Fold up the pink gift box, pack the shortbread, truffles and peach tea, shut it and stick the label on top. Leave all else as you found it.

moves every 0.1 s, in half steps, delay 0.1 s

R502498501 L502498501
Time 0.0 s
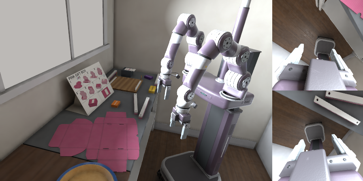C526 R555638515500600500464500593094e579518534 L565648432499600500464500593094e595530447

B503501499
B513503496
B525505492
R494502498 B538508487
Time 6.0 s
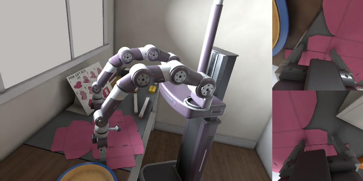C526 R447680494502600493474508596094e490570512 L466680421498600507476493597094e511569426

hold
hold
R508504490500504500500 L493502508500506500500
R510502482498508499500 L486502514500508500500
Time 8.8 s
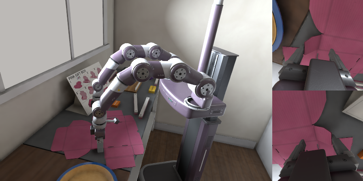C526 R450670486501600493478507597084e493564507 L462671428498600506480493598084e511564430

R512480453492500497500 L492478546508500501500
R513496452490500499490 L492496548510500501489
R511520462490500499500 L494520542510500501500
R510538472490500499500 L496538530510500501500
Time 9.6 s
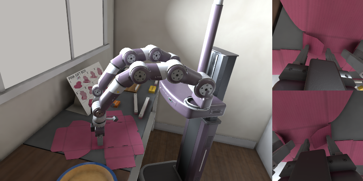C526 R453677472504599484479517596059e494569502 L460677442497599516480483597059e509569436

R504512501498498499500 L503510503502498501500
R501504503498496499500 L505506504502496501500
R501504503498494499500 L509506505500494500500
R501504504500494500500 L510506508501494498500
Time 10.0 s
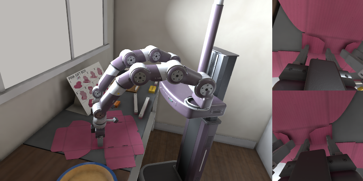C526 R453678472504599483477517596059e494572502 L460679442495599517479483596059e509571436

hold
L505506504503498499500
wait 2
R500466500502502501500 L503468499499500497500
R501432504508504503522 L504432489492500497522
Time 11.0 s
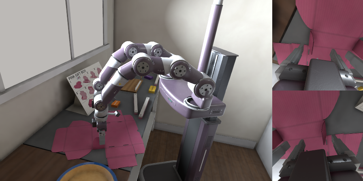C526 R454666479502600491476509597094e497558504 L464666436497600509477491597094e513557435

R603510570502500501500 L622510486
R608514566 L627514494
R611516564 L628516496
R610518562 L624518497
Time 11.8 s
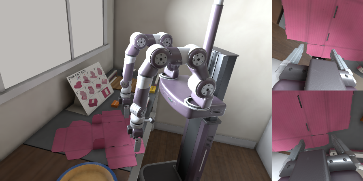C526 R494673503501600493476507597094e509549514 L510673433497600507476493597094e528549431

R508534503 L506534502
R502520501 L501520503
R503508497 L500508506
R505500491 L503500510
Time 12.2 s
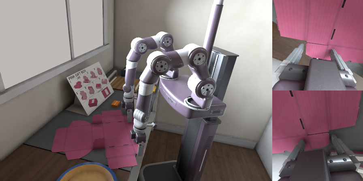C526 R497681504502600493476507597093e510555514 L513681433498600507477493597094e529556432

R505500485 L500496513
R504498482 L497494514
R504494489 L497492509
R504488489 L499488510
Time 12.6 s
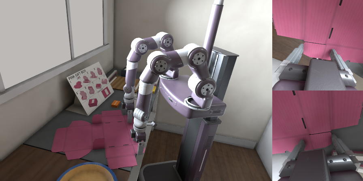C526 R497681503501600494476506597094e510556511 L513681435498600506476494597094e529555434

R502478488 L498480512
R503470486 L497472514
R502464482 L496466518
R504462478 L494462523
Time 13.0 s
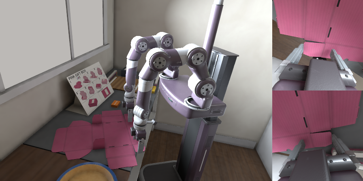C526 R498677502501600495476505597094e510552510 L513677436499600504476495597094e528552435

R504462472 L493462527
R503466473 L493466525
R498474495 L497474503
R491484518 L503486480
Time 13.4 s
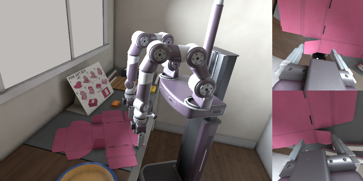C526 R499669499501600496476504597094e511544508 L513670439499600504476496597094e528544438

R491512533 L508514467
R493540532 L509540469
R498554518 L504554482
R501550504 L501550496
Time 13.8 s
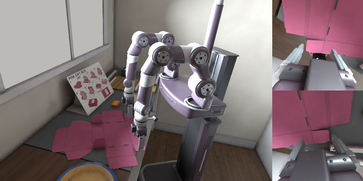C526 R497672504502600493476507597094e511547513 L514672434498600507477493597094e530547432

R504532489 L500532511
R507510481 L497508520
R507484479 L498486523
R509468482 L497470520
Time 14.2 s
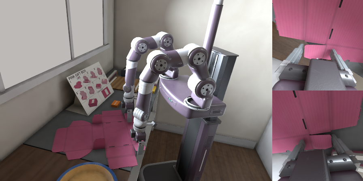C526 R497679502502600493476507597094e510554512 L513680435498600507476493597094e529554433

R508460477 L496460524
R507458473498500499490 L494456530502502501490
R508460465496500499500 L492460535504500501500
R509466457492500497481 L489466543508500501480
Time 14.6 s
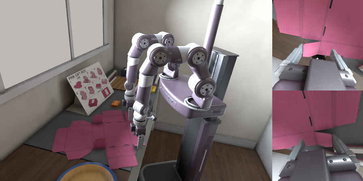C526 R499672498501600494476506597089e511547508 L513672439498600505477494597090e528547437

R510480453491500497500 L488480547510500501500
R513496452490500499489 L490496547509500503490
R512518460490500499500 L492518540509500503500
R508536471490500499500 L493536532510500501500
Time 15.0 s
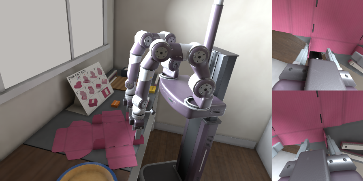C526 R501668489502599489476511597060e516544505 L510668449497599510477489597060e531544442

R504544482492500497500 L495544520508500501500
R504540489492500497500 L498540512506500502500
R505532493 L500532506
R503520497 L501520504
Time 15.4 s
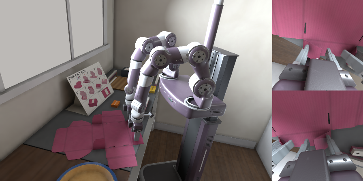C526 R502676484504599484477517596059e517554505 L509677453496599516477484596060e532553443

R502510501 L501510503502500501500
hold
hold
hold
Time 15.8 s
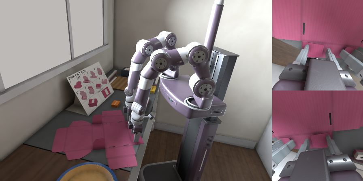C526 R502679484504598483477517596059e517556505 L509679454496599516477483596060e532556444

hold
R504466501504500501500 L504466499496500499500
R502430505508498503521 L507432492492500497520
R493414527511498504500 L508414471490500499500
R483424553514500503526 L512424443488500498534
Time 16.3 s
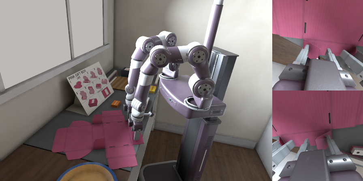C526 R502672484503599486476515596068e518549504 L509672453497599513477486596060e531549444

R463446576510500501500 L505446415491500497500
R445470591 L495470394
R433490595 L485490387
R426504589e475502540 L475504390e475508419
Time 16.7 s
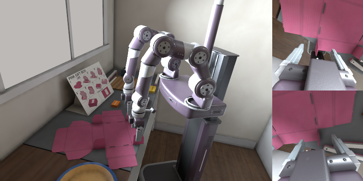C526 R495660498502600492475508597094e512537511 L510661437498600508477492597094e531537435

R419526569 L459526401
R409548548 L443548414
R418564533 L445562434
R437566522 L457566453
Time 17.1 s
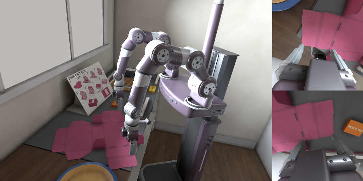C526 R477665513502600492475508597094e503545523 L501666416498600508477492597094e525543420

R466558511 L475560474
R488548504 L491548490
R497532501 L499532497
R500518500 L502518501
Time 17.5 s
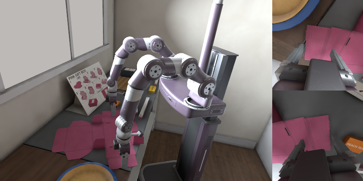C526 R468678515502600493476508597094e496557524 L494678410499600508476492597094e519556415

R501508496 L499506504
R503502491 L499502510
R505502487 L497500514
R505498485 L497498514
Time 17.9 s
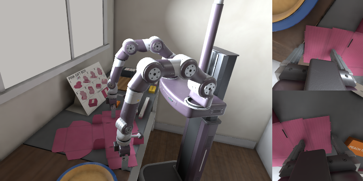C526 R468680515501600494476507597094e495560523 L494681411498600507476493597094e518559416

R505492487498500499500 L497492514
R505484485 L501484515
R506472483 L500472519
R509462480 L498462523
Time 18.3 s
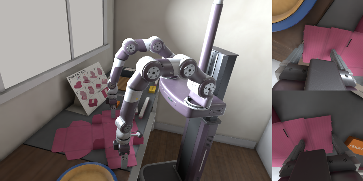C526 R468679514501600495476505597094e496558522 L493679411498600505476495597094e518557417

R510458472 L496458530
R510462472 L496462530
R505478493489500496500 L500478511510502501500
R498498518485500495500 L506498483514500503500
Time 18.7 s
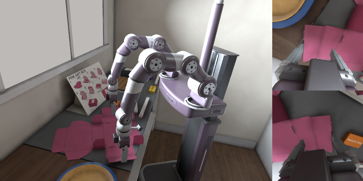C526 R469670511500600496476504597094e499551520 L493671414498600504476496597094e520549420

R492522533486500497500 L508524467514500503500
R492542533488500498500 L510542465513500505500
R498544518488500498500 L509542482511500504500
R504532501490500499500 L502532501509500503500
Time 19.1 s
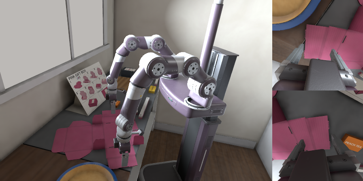C526 R468675516503599488476513596094e496555527 L494675409497599513477487596094e521554413

R507514486 L498516518
R510502478 L496502524
R506496477498500499500 L496494524502500501500
R503486480494500498500 L495486520506500502500
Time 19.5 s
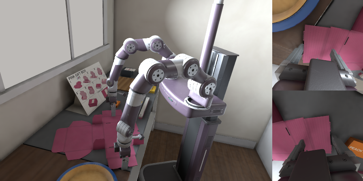C526 R469679514504599484476517596094e496559527 L494679411496599516477483596094e521558412

R509476475492500497500 L497476527508500501500
R513470470491500497500 L497470533510500501500
R514466467489498496500 L497466537512502502500
R515464463487498495500 L496464541515502501500
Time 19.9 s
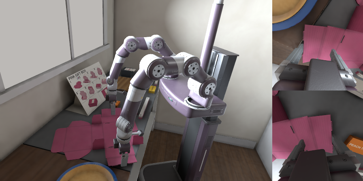C526 R468674513503599484476516596094e497555526 L493674412495599515477484596094e522554414

R515464458485500495500 L493464544516500502500
R512456460484500497500 L490456541516500503500
R513454456486500497500 L493456544514500503500
R514456454491500497500 L492456548
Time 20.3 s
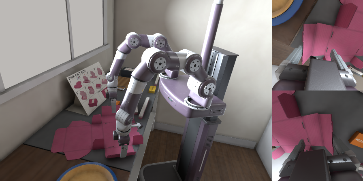C526 R471666505505597477476523594094e501549524 L491666420494597523477477595094e524547417

R515458450 L490458552506500502500
R514462448 L487460555
R516466442 L488466559
R515470446 L490470554
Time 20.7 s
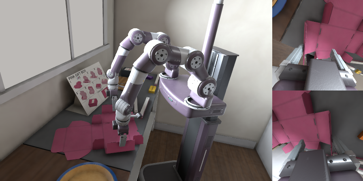C526 R473657495506596474477527593094e505542519 L489657430493596526477473594094e525541424

R503480492502500501500 L500480506498502499500
R490492547506500502500 L512492453494502498500
R481512578509500503500 L519512422491500497500
R478530586511500504500 L522530414488500498500
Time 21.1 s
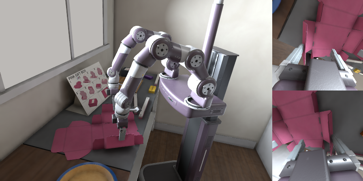C526 R474653493506597476477525594094e507539518 L489653432494597524478475594094e526537426

R481544584513500505500 L522542419486500497500
R485546573513500505500 L521546429486500497500
R492530546 L514532454490500499500
R497512520504500501500
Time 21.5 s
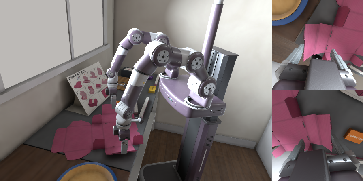C526 R470661510504599484476516596094e502544524 L493661415496599516477484596094e525543418

hold
R501498503502500501500
hold
hold
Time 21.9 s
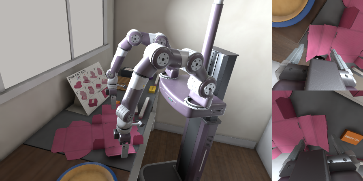C526 R469662512503599486476514596094e501545525 L493663413496599514477486596094e525544417

R506472496501476503500 L504468506497526501500
R512446491503452503500 L507440517496552501500
R526444488504438506500 L503446539493566502500
R538464484502436505500 L497476558493570502500
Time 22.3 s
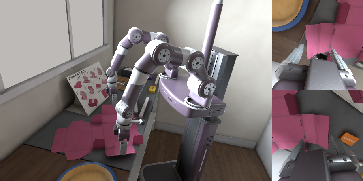C526 R470657511504599488460513591094e504541524 L493657414498599512495487599094e527539419

R546488478502432505500 L488502576493574502500
R551504476502430505500 L485516586493574502500
R555510475500430506500 L483524590493576502500
R558512474500430506500 L485524590493576502500
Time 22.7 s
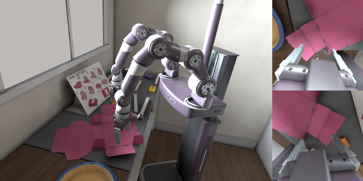C526 R479653507504600493421508561094e510536520 L491656429502600506546493589094e525538431

R560512474500430506500 L485524590495576502500
R558510474502430507500 L483524590495574502500
R558510474502430507500 L481528589495570502500
R553514476501436504500 L478536581497560503500
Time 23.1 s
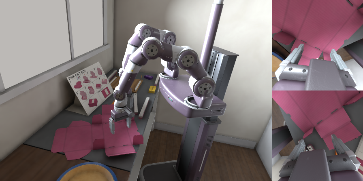C526 R491656501502600495401503514094e515535514 L488661449503600499586498551094e521543446

R542530483499452502500 L472556562499538504500
R527546488499472502500 L469574540499514502500
R515550495499488502500 L478570520
R507544498 L491552507
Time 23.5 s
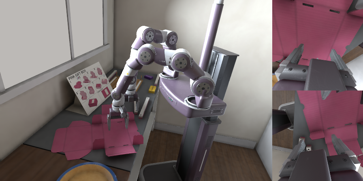C526 R499663497501600496403500477094e517539509 L482672462501600496597500523094e516555457

R504542499500500500500 L499534502
R503540499 L503522499501500503500
R496532499 L501516498
R488522498 L503516499
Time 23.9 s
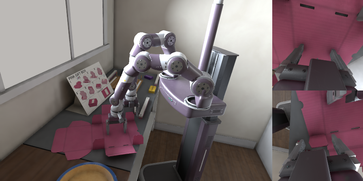C526 R500672497501600497403500476094e514548507 L481681463501600496597500523093e514563458

R484508497 L503518499
R482496496
R482480496
R484470497
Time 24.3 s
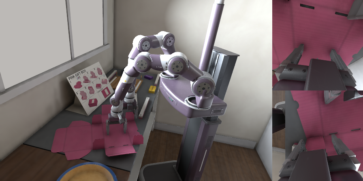C526 R497675496501600496403500476094e512550506 L481681463500600497597501523093e514563458

R477460494
R467456491
R453458488
R446464485
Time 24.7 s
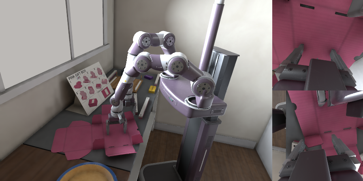C526 R493667495501600497403500476094e512545507 L481681463500600497597501523093e514563458

R441476486
R441488486
R446502485
R453510488499500504493
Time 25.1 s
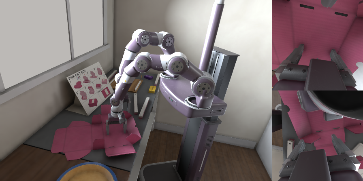C526 R483661493502600497403502476094e510543508 L481681463500600497597501523093e514563458

R461518491
R467524492499500504491
R472526494
R479522495499500504494
